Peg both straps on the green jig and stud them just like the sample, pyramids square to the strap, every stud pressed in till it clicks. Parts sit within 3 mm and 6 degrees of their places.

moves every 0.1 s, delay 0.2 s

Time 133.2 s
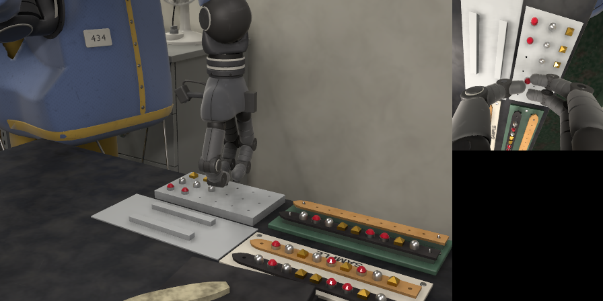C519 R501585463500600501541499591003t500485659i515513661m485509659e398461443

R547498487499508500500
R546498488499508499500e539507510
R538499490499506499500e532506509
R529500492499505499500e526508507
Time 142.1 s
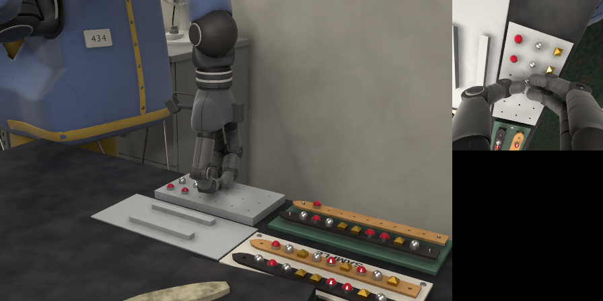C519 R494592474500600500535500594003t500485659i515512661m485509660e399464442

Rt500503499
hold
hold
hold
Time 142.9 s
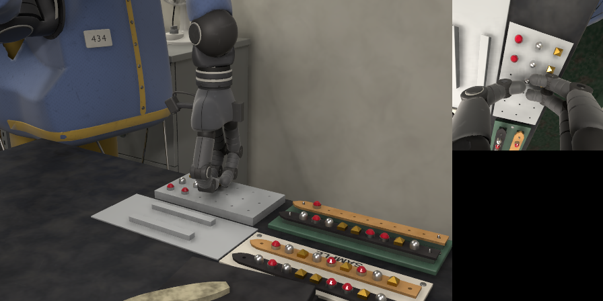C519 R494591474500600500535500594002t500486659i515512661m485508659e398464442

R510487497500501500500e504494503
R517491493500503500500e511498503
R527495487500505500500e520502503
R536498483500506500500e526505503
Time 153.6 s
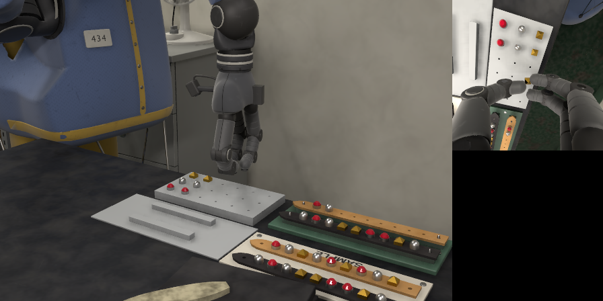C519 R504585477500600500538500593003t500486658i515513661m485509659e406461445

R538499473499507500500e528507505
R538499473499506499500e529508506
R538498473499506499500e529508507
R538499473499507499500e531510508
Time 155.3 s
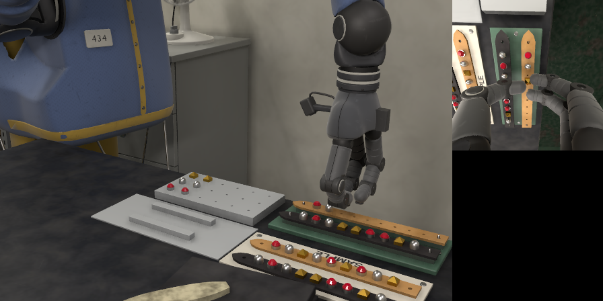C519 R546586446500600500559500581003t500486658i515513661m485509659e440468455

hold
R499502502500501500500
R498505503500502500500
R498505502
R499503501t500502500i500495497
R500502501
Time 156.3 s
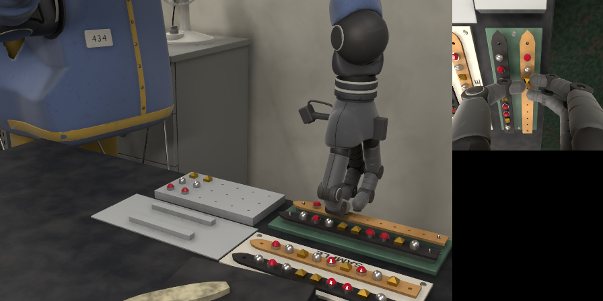C519 R545590446500600501560500580003t500485660i515512660m485509659e440470454

hold
hold
R500499501
R500500501
hold
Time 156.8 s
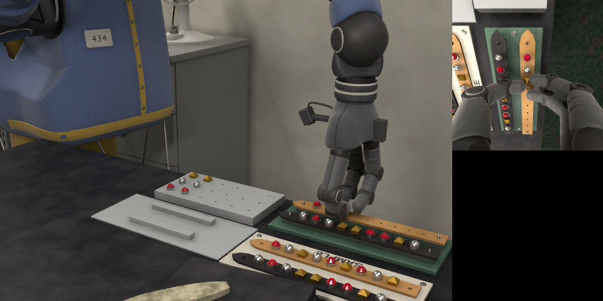C519 R545590446500600500560500580003t500485660i515512660m485509659e440471454

hold
hold
R500499501500502500500
R500499501500504500500i500497499
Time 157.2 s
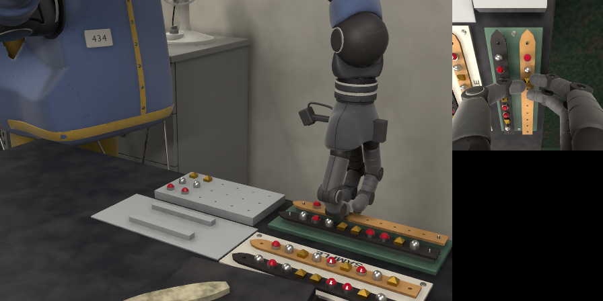C519 R545591446500600500560500580003t500485660i515512660m485509659e440471454

Rt500501500i500499500
Rt500499500i500501500m500501500
Rt500497500i500502500m500503500
Rt500496500i500504500m500504500
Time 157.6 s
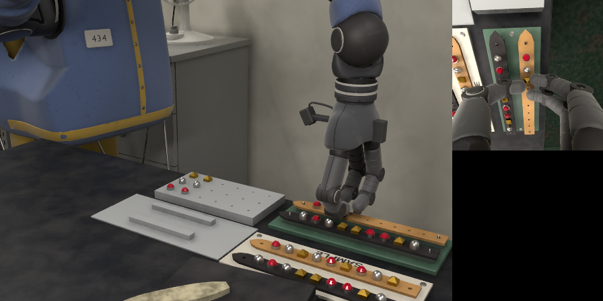C519 R545591446500600501563500578003t500485660i515512660m485509659e440471453

Rt500496500i500504500m500506501
Rt500498499m500505501
hold
Rm500502500
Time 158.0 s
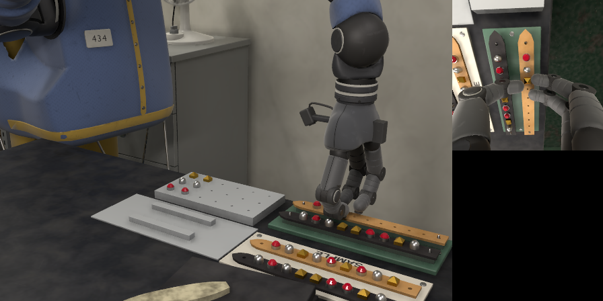C519 R545591446500600501563500578011t500482660i515516660m485514660e440471453

hold
Rm500501500
R500494502
R500490503
R501490508
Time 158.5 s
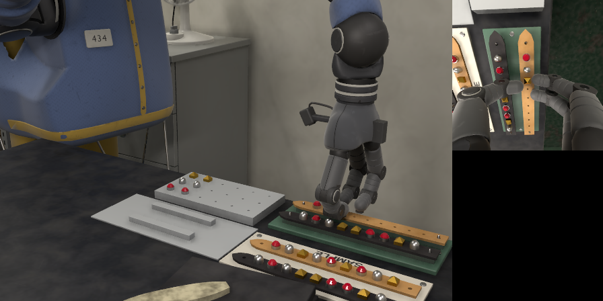C519 R545591446500600501563500578013t500481659i515517660m485516660e440471453

R502494512
R501500509
R500506504
R497512499
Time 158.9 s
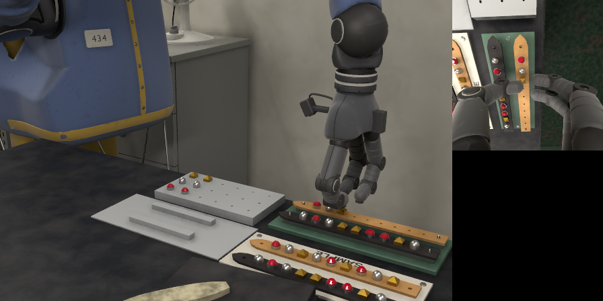C519 R546588450500600500563500578013t500481659i515517660m485517660e440470454

R495516496e500510496
R496515497500500500500
hold
R500509501t500493508
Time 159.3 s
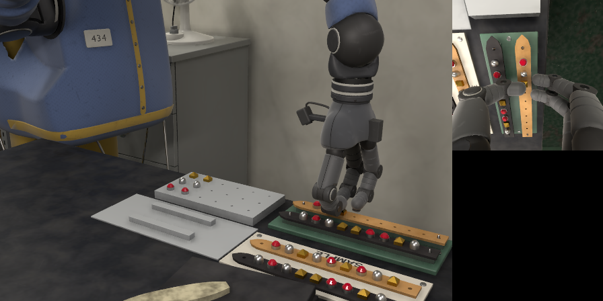C519 R544591448500600500563500578008t500486652i515517660m485517660e440471453

Rt500492510
R501507502t500491511
R503498505t500489512
R505488508t500488513
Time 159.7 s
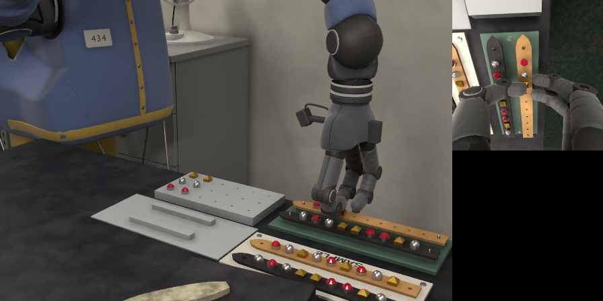C519 R544592448500600500563500578007t500487651i515517660m485517660e440472453

R501486508t500489511
R495487506
R487491507500499499500t500500501
R479496511500497500500t500506495
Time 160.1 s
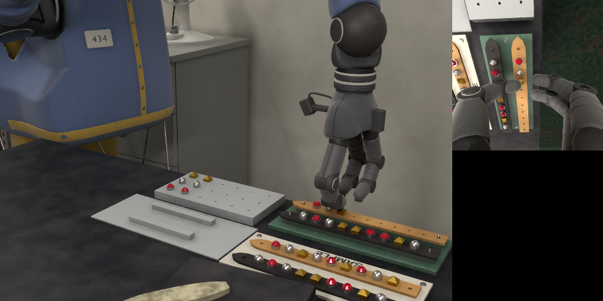C519 R545587451500600500563500578019t500475665i515517660m485517660e440469454

R467499517500494500500t500507493e474493490
R457499522500493500500e465491488
R452497523500493500500e462494487
R452498523500492501500e464496488
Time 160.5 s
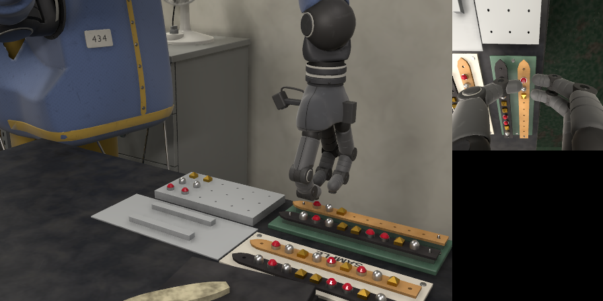C519 R533586456500600500558500582014t500480660i515517660m485517660e431466451

R453499523501492501500e464497489
R453500524501492501500e464498490
R452499524501492501500e465498492
R454499523501493501500e466499493
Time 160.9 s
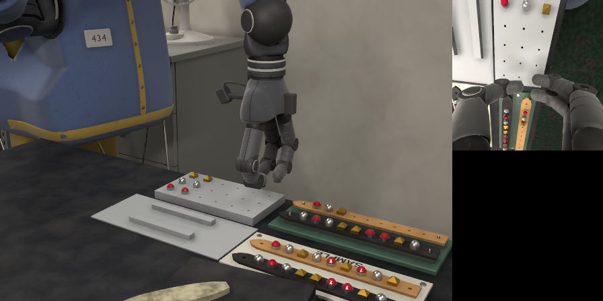C519 R512586466501600499548500588013t500481659i515517660m485517660e413463446

R460500520501494501500
R470501515500495501500
R479504510500497501500
R486505508501498501500
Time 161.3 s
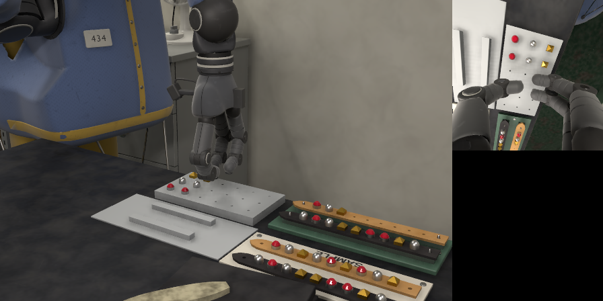C519 R493586475501600500538500592013t500481659i515517660m485517660e397461443

R491504506501498501500
R495502504
hold
R499499501
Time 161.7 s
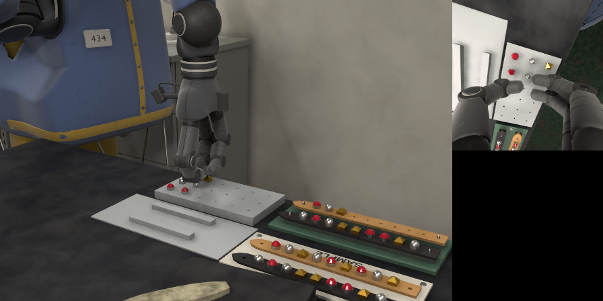C519 R487588478500600500535500594013t500481659i515517660m485517660e393463441

hold
hold
hold
R500502502
R500505502
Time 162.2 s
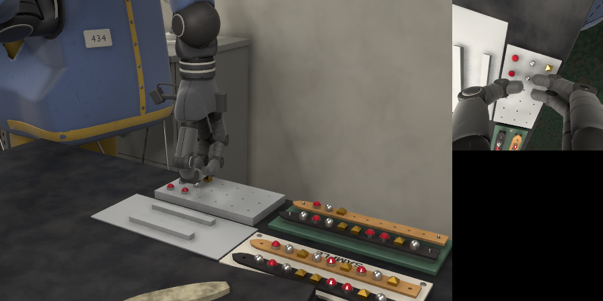C519 R487588478500600500535500594013t500481659i515517660m485517660e392463441

R500507501
R500507501e502503499
hold
hold
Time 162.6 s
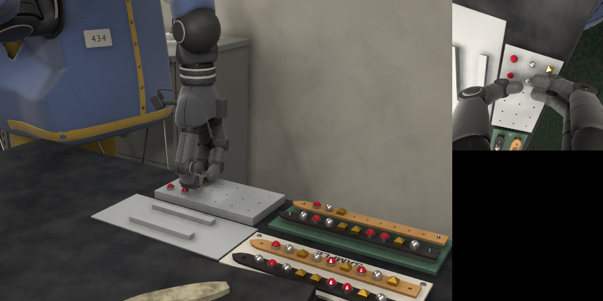C519 R487591478500600501535500594013t500481659i515517660m485517660e393465441

hold
Rt500504500i500495500m500495500
hold
R500499501t500504500i500495500m500495500
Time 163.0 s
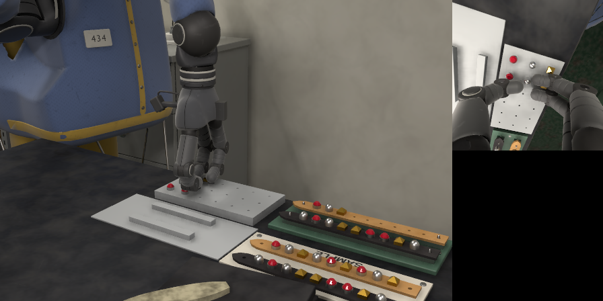C519 R487592478500600500535500594013t500481659i515517660m485517660e394464441

Rt500504500i500495500m500495500
Rt500504500i500495500m500495500
Rt500500499i500499499m500500499
Rt500501498i500498498m500500499
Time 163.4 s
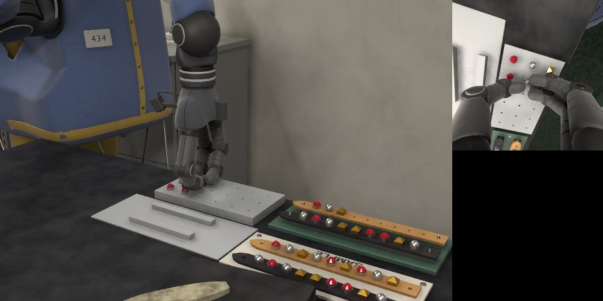C519 R487592478500600500535500594003t500485659i515512661m485510660e394464441

hold
Rt500503499i500497499m500499500
Rt500503499
hold
